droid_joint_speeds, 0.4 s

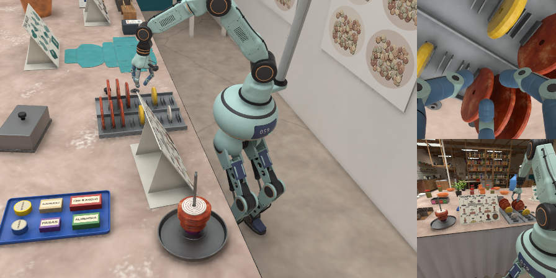R joints 126 37 92 10 49 -26, -359 -470 182, -8 -11 -99, -27 -95 12, 33, tips 0 -25 146, 21 12 146, -22 12 146. Torso joints 237. Base. Camera 1196 -1258 1060, -65 51 -56, 58 81 6

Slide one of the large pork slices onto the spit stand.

[0.27, 0.58, -0.84, 0.02, 0.38, -0.11, 0.77, 0.000, 0.000, 0.000, 0.000, 0.000, 0.000, 0.000, 0.000, 0.000, 0.000, 0.000, 0.000, 0.000]
